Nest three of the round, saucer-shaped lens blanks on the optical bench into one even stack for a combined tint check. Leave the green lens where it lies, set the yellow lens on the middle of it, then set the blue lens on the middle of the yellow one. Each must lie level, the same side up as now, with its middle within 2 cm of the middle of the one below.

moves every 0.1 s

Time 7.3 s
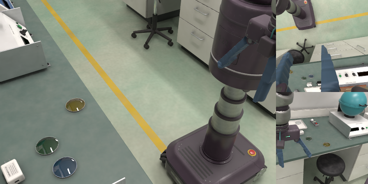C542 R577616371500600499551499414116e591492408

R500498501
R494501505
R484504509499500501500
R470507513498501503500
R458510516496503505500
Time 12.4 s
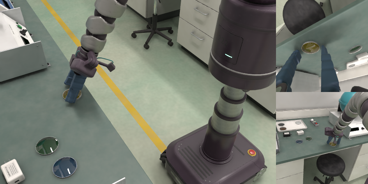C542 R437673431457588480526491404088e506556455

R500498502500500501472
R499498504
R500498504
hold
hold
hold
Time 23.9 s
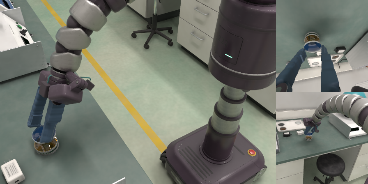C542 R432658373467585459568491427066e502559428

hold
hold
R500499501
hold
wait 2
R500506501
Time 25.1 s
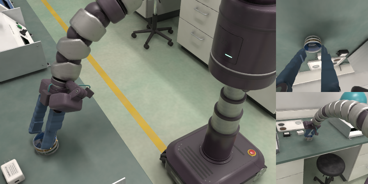C542 R431666373467585459568491427066e502567428

R501499500500500500500
hold
hold
hold
hold
R504489500
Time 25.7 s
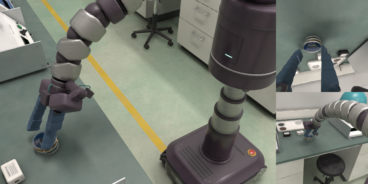C542 R431666373467585460568491427082e502567428

R507477500
R509462504
R513455508
R514448511
R515451513
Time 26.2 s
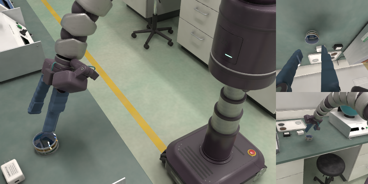C542 R436647376466585459568492427082e505544431

R513462512
R510474509
R504484504
R502492502
hold
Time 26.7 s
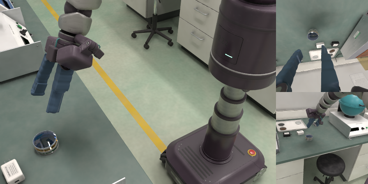C542 R440634379467585459568491427082e508531434

hold
hold
R501498501
hold
hold
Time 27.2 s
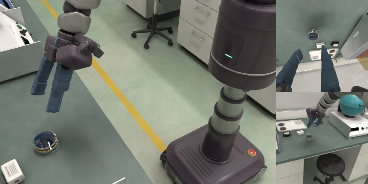C542 R440634380468585459568491427082e508531435

hold
hold
hold
hold
hold
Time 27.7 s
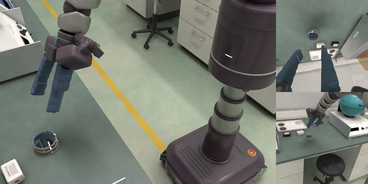C542 R440634380468585459568491427082e508531435

done
